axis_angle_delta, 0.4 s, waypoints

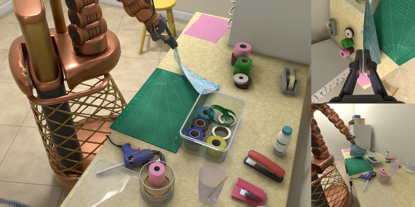R 329 -296 1017, 58 -20 -79, -75 24 -61, 2. Camera -154 -1321 1770, 27 67 -69, 93 -37 0

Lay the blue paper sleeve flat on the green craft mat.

position: -8.4 -4.5 -1.7; rotation: 0.00 -0.11 0.99 20.4; gripper: 0.0
